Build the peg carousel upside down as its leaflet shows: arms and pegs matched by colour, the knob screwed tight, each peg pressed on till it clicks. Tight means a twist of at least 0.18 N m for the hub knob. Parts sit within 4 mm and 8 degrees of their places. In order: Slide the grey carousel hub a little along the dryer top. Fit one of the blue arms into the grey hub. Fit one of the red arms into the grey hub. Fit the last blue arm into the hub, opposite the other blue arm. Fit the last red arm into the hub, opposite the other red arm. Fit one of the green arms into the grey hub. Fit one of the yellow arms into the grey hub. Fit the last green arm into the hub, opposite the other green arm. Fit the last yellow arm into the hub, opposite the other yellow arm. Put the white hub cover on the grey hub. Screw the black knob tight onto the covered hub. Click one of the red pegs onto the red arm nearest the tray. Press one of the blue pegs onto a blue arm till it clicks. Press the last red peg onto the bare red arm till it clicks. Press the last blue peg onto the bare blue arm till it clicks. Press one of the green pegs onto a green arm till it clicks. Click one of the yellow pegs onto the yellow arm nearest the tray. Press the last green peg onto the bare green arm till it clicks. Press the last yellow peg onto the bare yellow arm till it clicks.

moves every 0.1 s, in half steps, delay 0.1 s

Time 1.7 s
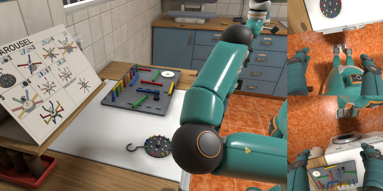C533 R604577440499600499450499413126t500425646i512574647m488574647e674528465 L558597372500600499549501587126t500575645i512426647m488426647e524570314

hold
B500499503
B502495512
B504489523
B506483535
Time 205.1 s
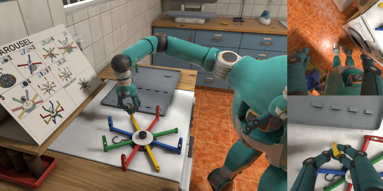C533 R486635430513599504597489479000t500492643i512511646m488498642e521577488 L582597337501600500449500586126t500575645i512426647m488426647e616570278

hold
R500510500t500509496i500486494m500496498
R500506500t500499500i500499500m500499500
R500504500t500499500i500501500m500502500
R500502500t500498500i500502500m500503500
R500492500t500497500i500503500m500504500
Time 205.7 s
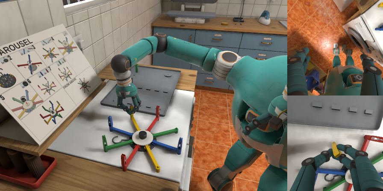C533 R486635430513599504597488479000t500490644i512513647m488499642e521577488 L582597337501600500449501586126t500575645i512426647m488426647e616570278

R500478500t500491501i500507500m500513502
R499464502t500489501i500507499m500515503
R500452504t500493501i500504499m500514503
R501436517i500501500m500509503
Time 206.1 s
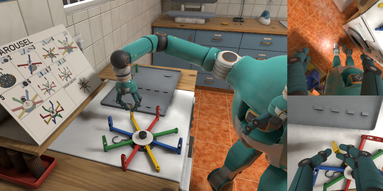C533 R486630430513599504597488479017t500481645i512519647m488511644e522576488 L582597337501600500449501586126t500575645i512426647m488426647e616570278

R502428534500504500500m500506501
R502450569499508502500m500503501
R503480605499512502500m500502500
R503500620499514502500
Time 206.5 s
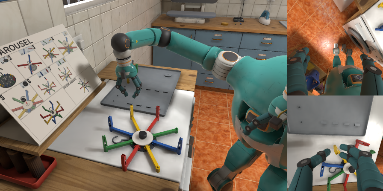C533 R487618441512599503596489475022t500480645i512520647m488518646e526572493 L582597337501600500449500586126t500575645i512426647m488426647e616570278

R505506621501516503500
R505508621501518503500
R503508620500518504500
R503508620500520504500
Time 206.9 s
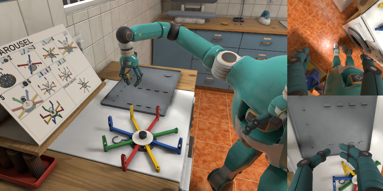C533 R488619468510600501592491463023t500480645i512520647m488519646e540568508 L582597337501600500449500586126t500575645i512426647m488426647e616570278

R505508621501520503500e559490537
R503508620501520503500
R503508617500520504500
R504510618502522504500
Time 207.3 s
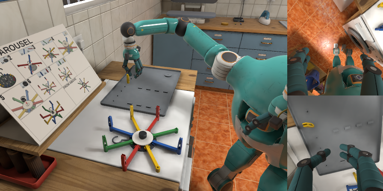C533 R489620495507600499586494449023t500480645i512520647m488519646e554565517 L582597337501600500449500586126t500575645i512426647m488426647e616570278

R503508620501522506500
R504508618500518504500e523502512
R503508620501518503500
R503508617502518504500
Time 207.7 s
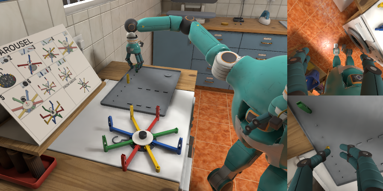C533 R490622522503600498577496437023t500480645i512520647m488519646e561564520 L582597337501600500449500586126t500575645i512426647m488426647e616570278

R504510615502516504500
R503510605502514504500
R502510588501510503500
R500516564502506501500
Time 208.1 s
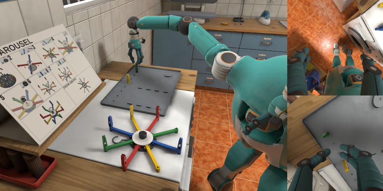C533 R491624546501600499569499428023t500480645i512520647m488519646e560565520 L582597337501600500449500586126t500575645i512426647m488426647e616570278

R501522540502504501500
R500514519
hold
hold
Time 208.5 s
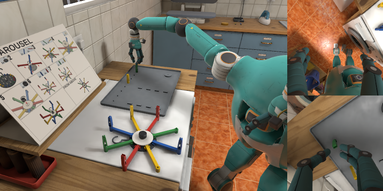C533 R491627554500600499568500426023t500480645i512520647m488519646e556567518 L582597337501600500449501586126t500575645i512426647m488426647e616570278

hold
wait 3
R500502500
hold
R501502498
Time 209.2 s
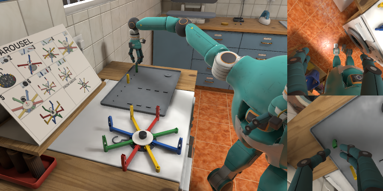C533 R491627554500600500568500426023t500480645i512520647m488519646e556567518 L582597337501600500449501586126t500575645i512426647m488426647e616570278

hold
R500500500
R499504502500502500500t500503500i500495500m500497500
R499522502500506500500t500504500m500496500
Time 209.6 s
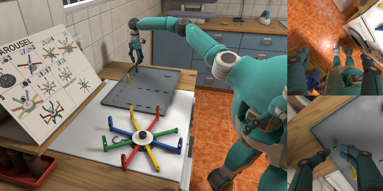C533 R491627554500600500568500426023t500480645i512520647m488519646e556567518 L582597337501600500449501586126t500575645i512426647m488426647e616570278

R500540500500508500500i500495500e498510503
R500540500t500504501i500494500m500496501e498512503
R498532499500502500500t500504501i500495500m500496501
R500522500t500504500i500494500m500495500
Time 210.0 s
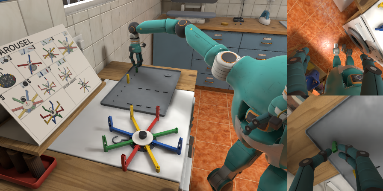C533 R491634554500600500564500424014t500484645i512514647m488515647e556568519 L582597337501600500449501586126t500575645i512426647m488426647e616570278

R500514500t500506500i500494500m500494500
Rt500501500i500499500m500494500
Ri500500499m500494500
Rt500503499i500496499m500498499
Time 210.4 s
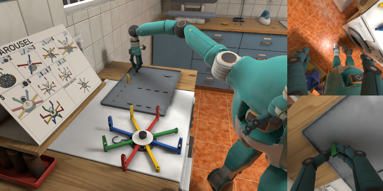C533 R491637554500600500564500423005t500487646i512511648m488509647e555569518 L582597337501600500449501586126t500575645i512426647m488426647e616570278

Rt500512495i500489496m500493496
Rt500521490i500482493m500488493
Rt500525486i500477489m500484491
Ri500476488
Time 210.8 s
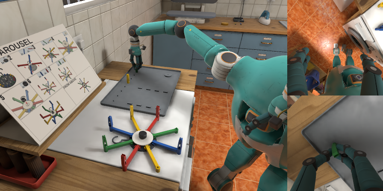C533 R491637554500600500564500423000t500491645i512511648m488502644e555569518 L582597337501600500449501586126t500575645i512426647m488426647e616570278

Rt500521488i500474487m500491495
hold
Rt500520489
hold
R497498501
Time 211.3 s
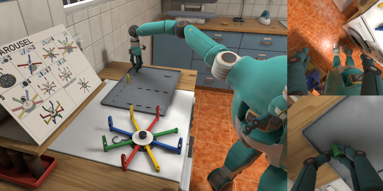C533 R491637554500600500564500423000t500492644i512511648m488498642e555569518 L582597337501600500449501586126t500575645i512426647m488426647e616570278

hold
hold
hold
R500492500
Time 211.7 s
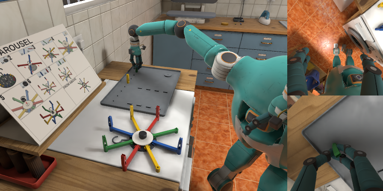C533 R491637554500600500564500423000t500492644i512511648m488498642e555569518 L582597337501600500449501586126t500575645i512426647m488426647e616570278

R500480496i500473486
R510472473500492500500
R520470444501484498500
R529478419501474498500
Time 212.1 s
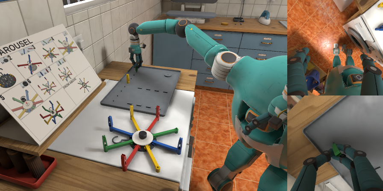C533 R491634551500600500566499425000t500492644i512511648m488498642e558567519 L582597337501600500449501586126t500575645i512426647m488426647e616570278

R534488399499464497500e560484516
R538496389499456497500e553490514
R536498388499452497500e541492509
R536498388498450496500e527494505
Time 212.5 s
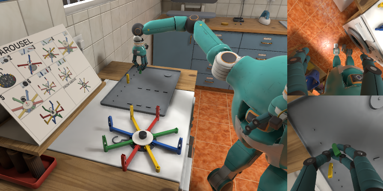C533 R498631530502600501583499444000t500492644i512511648m488498642e570563523 L582597337501600500449501586126t500575645i512426647m488426647e616570278

R536498388498448496500e517498503
R536500388499444494500e508500503
R537498387499442494500t500519490i500473485e496502500
R536498388500442496500e487504499
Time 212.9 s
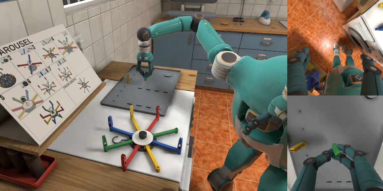C533 R506630506504600502598497481000t500492644i512511648m488498642e575562524 L582597337501600500449501586126t500575645i512426647m488426647e616570278

R535498390500440496500e476506497
R536498388500440496500e463504491
R536500388500440496500e451508488
R536500388500440496500e438510483
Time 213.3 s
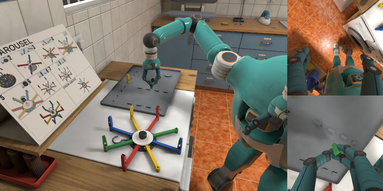C533 R514630481505600505596494526000t500492644i512511648m488498642e570563522 L582597337501600500449501586126t500575645i512426647m488426647e616570278

R536498388501440498500e427510474
R536498388501442498500e416512462
R536498388501444498500
R536498388503448499500
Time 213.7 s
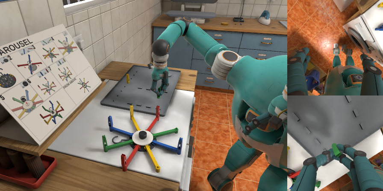C533 R522629456503600509575492566000t500492644i512511648m488498642e554566517 L582597337501600500449501586126t500575645i512426647m488426647e616570278

R535498387503450499500
R534498389501452498500
R534498392501456498500t500519490i500472485
R532498402501464498500e428508389
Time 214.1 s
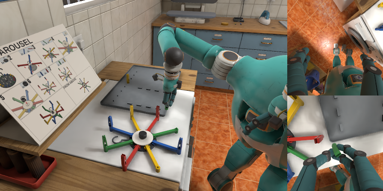C533 R530629431500599512544490589000t500492644i512511648m488498642e531569498 L582597337501600500449501586126t500575645i512426647m488426647e616570278

R528498416500472500500
R521500435500480500500
R515500453500486500500
R509500475
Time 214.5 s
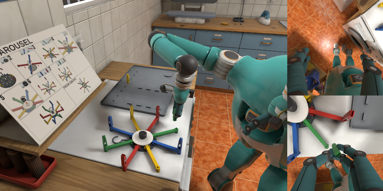C533 R536629413497599513523488597000t500492644i512511648m488498642e518571476 L582597337501600500449501586126t500575645i512426647m488426647e616570278

hold
hold
hold
R500500500500498500500
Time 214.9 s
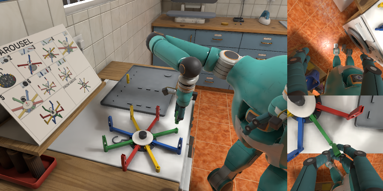C533 R537629409497599513520488597000t500492644i512511648m488498642e516571472 L582597337501600500449501586126t500575645i512426647m488426647e616570278

hold
Rt500518491i500471484
hold
R498500499500502500500
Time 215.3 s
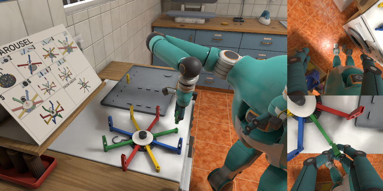C533 R537629409497599513519488597000t500492644i512511648m488498642e516571472 L582597337501600500449501586126t500575645i512426647m488426647e616570278

R497506489504506498500
R495512481505510496500
R496512483504508498500
R499512494
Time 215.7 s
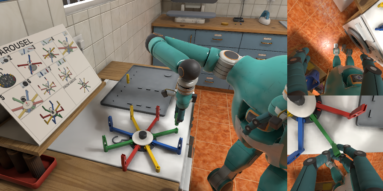C533 R537630407499599515523486596000t500492645i512511648m488498642e515572469 L582597337501600500449501586126t500575645i512426647m488426647e616570278

R500512500
R500514500
R500516500
R500516500
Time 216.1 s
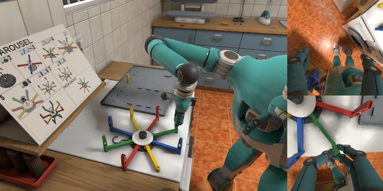C533 R536633406499599516524485596000t500492645i512511648m488498642e514574468 L582597337501600500449501586126t500575645i512426647m488426647e616570278

R500514500
R502514501
R499506502
R499496502
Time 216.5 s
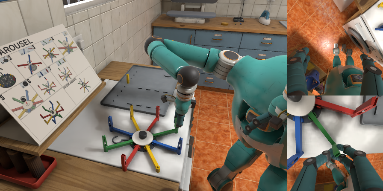C533 R536635406499599516524485596000t500492645i512511648m488498642e514575468 L582597337501600500449500586126t500575645i512426647m488426647e616570278

R499494502
R499494502
hold
hold
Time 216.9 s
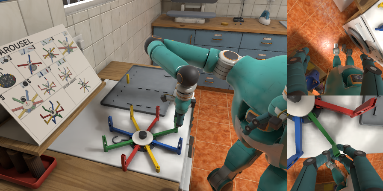C533 R536634407499599516524485596000t500492645i512511648m488498642e514575468 L582597337501600500449501586126t500575645i512426647m488426647e616570278

hold
Rt500509496i500484493m500496498
Rt500499500i500499500m500499500
Rt500499500i500501500m500502500
Rt500498500i500503500m500503500
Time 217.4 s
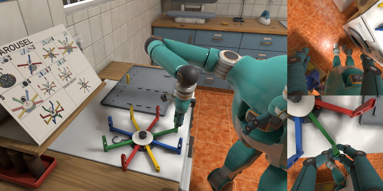C533 R536634407499599516524485596000t500490645i512512648m488498642e514575468 L582597337501600500449501586126t500575645i512426647m488426647e616570278

Rt500497500i500503499m500504500
Rt500492500i500507499m500511502
Rt500489500i500508498m500515503
Rt500493500i500505499m500515503
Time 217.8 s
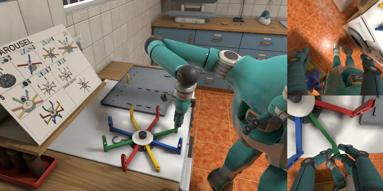C533 R536634407499599516524485596009t500485645i512517647m488505643e514575468 L582597337501600500449501586126t500575645i512426647m488426647e616570278

Rm500511502
Rm500506502
Ri500499500m500503501
Rm500502501
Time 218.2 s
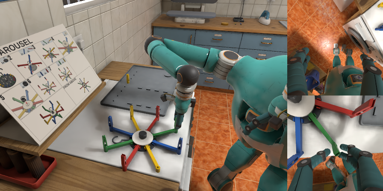C533 R536634407499599516524485596023t500479645i512520647m488518646e514575468 L582597337501600500449501586126t500575645i512426647m488426647e616570278

R500496500
R500488500
R499474502
R499462502
R501442503e510466504
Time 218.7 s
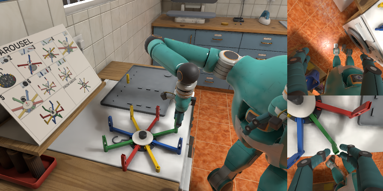C533 R536631407499599515524485596023t500479645i512519646m488519647e515573469 L582597337501600500449501586126t500575645i512426647m488426647e616570278

R497418508
R484418530500494500500
R464444569500486500500
R450476599498480499500
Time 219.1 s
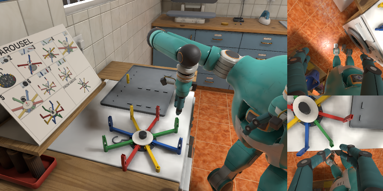C533 R535615410499599515522486596023t500479645i512519646m488519647e518566473 L582597337501600500449500586126t500575645i512426647m488426647e616570278

R446500610497476498500
R445510612497472498500
R443514611498470499500
R443514611498470499500
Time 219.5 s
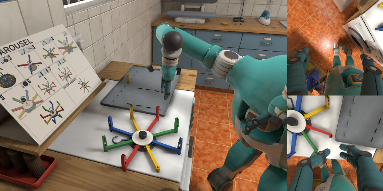C533 R523613433497599511505489599023t500479645i512519646m488519647e532567499 L582597337501600500449500586126t500575645i512426647m488426647e616570278

R443514611497468498500e592494571
R443514611495466497500e585498557
R443514611496464495500
R444514609498464496500
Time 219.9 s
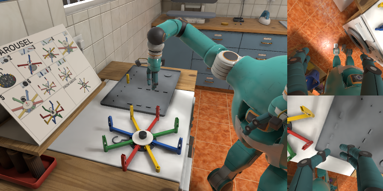C533 R510617457497600507481493598023t500479645i512519646m488519647e552566516 L582597337501600500449500586126t500575645i512426647m488426647e616570278

R443514611497466498500
R443514611497466498500
R443514611498468496500e510506506
R441514610498470496500e496510502
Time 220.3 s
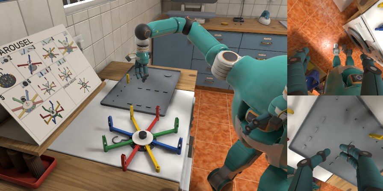C533 R498620482497600503457497590023t500479645i512519646m488519647e562565520 L582597337501600500449500586126t500575645i512426647m488426647e616570278

R441514607497470498500
R445514600498474499500
R451514590499480497500
R461518570499484497500
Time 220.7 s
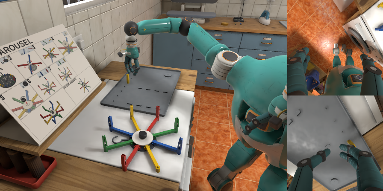C533 R486623507499600500439500579023t500479645i512519646m488519647e559566520 L582597337501600500449500586126t500575645i512426647m488426647e616570278

R472524546500490500500
R482520524502494501500
R494510510
hold
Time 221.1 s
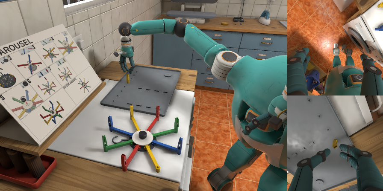C533 R480627519500600500433501574023t500479645i512519646m488519647e553567517 L582597337501600500449501586126t500575645i512426647m488426647e616570278

hold
hold
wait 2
R502522497t500504500i500496500m500496500
R503544495i500495500m500495500
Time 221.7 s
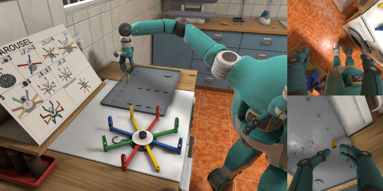C533 R479627519500600500433500574023t500479645i512519646m488519647e553567517 L582597337501600500449501586126t500575645i512426647m488426647e616570278

R502544497t500504500m500495500
R501534498t500504500i500495500m500495500
R501524498t500504500i500495500m500495500
R501514498t500504500i500495500m500495500
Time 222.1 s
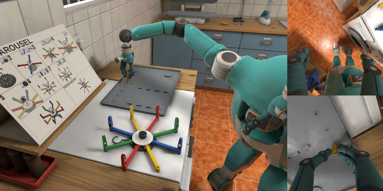C533 R480636518500600500433500574013t500484645i512514647m488514647e553567517 L582597337501600500449501586126t500575645i512426647m488426647e616570278

R500506500t500504500i500495500m500495500
Rt500502500i500499500m500495500
Rt500499500m500495500
Rt500505498i500495498m500497498
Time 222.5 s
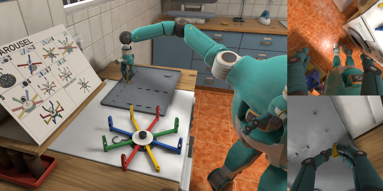C533 R480637518500600500433500574005t500487646i512511647m488508647e553567517 L582597337501600500449501586126t500575645i512426647m488426647e616570278

Rt500514493i500488495m500491495
Rt500523488i500481491m500486492
Rt500523488i500479490m500486493
Ri500477489m500491495
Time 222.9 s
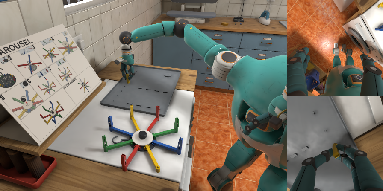C533 R480637518500600500433500574000t500491644i512511647m488501643e553567517 L582597337501600500449501586126t500575645i512426647m488426647e616570278

Rt500518490m500493496
R503502499i500475488
hold
R502500501498502499500
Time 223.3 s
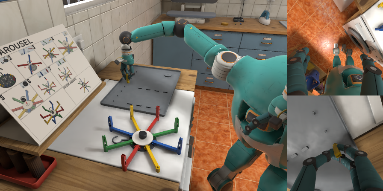C533 R480637518500600500433500574000t500493643i512512647m488497641e553567517 L582597337501600500449501586126t500575645i512426647m488426647e616570278

hold
R500500500500500500500
R501496498
R502486501
